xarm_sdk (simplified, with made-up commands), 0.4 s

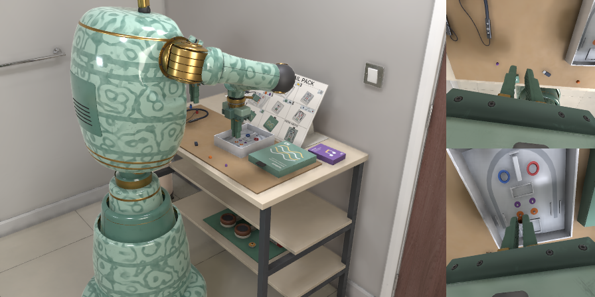R 423 -40 56, 0 -1 -100, 5 -100 1, 9. L 375 161 150, 1 1 -100, -14 -99 -1, 17. Base. Camera -641 -1324 844, 55 70 -45, 79 -62 -1
right.set_servo_cartesian([423.2, -40.2, 56.4, 179.6, 0.0, 2.9])
right.set_gripper_position(68)
left.set_servo_cartesian([374.8, 161.2, 149.7, -179.5, -0.6, -7.9])
left.set_gripper_position(130)
base.move(0.0, 0.0, 0.0)

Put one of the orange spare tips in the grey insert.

right.set_servo_cartesian([423.9, -38.8, 52.3, 179.8, -0.3, 3.0])
right.set_gripper_position(66)
left.set_servo_cartesian([374.7, 161.1, 149.8, -179.6, -0.6, -7.9])
